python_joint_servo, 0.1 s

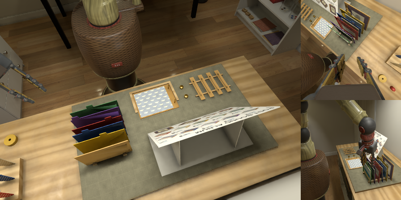R joints 46 14 24 94 22 58 -102, 459 -317 271, 13 32 -94, 68 -72 -15, 43. Torso joints 285. Base. Camera 949 6 831, -51 11 -85, 28 96 -4
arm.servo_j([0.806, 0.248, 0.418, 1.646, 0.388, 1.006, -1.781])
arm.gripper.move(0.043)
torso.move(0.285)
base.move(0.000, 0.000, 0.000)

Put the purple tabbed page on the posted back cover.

arm.servo_j([0.797, 0.306, 0.420, 1.591, 0.436, 1.067, -1.958])
arm.gripper.move(0.014)
